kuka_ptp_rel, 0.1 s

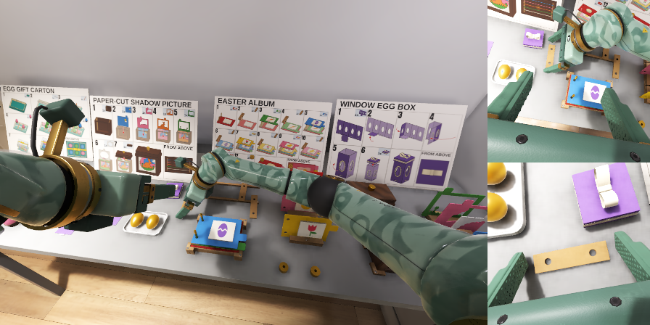R joints 70 17 -67 71 -128 67 -39, 623 -2 16, 26 54 -80, 91 -42 1, 102. L joints 106 35 -76 137 94 -102 -76, 447 43 271, 61 -35 -71, -49 -87 0, 80. Torso joints 261. Base. Head -22 39. Camera 178 -33 507, 72 -29 -63, -38 -93 0

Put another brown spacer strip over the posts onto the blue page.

R: PTP_REL {A1 -0.01, A2 0.05, A3 0.01, A4 0.09, A5 -0.01, A6 0.01, A7 0.03}
R: GRIP(98.8)
L: PTP_REL {A1 0.05, A2 -0.05, A3 -0.02, A4 0.01, A5 0.03, A6 -0.04, A7 0.08}
